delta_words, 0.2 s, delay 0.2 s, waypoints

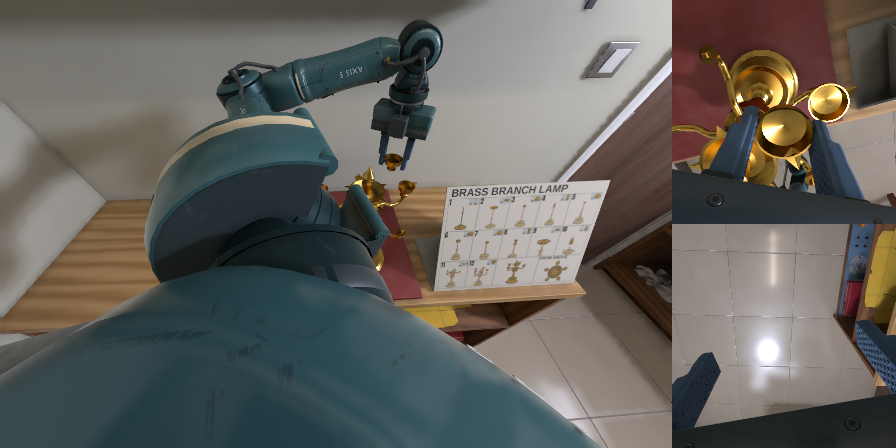R 322 128 -127, 0 100 0, -32 0 95, 110. L 131 292 447, 0 100 0, 90 0 -43, 40. Base. Head 72 49. Camera 617, 0 75 66, 100 0 0

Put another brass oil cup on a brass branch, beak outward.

R right 0 L right 18 down 4 near 79 ccw 17 close 39 B500500501 E498499
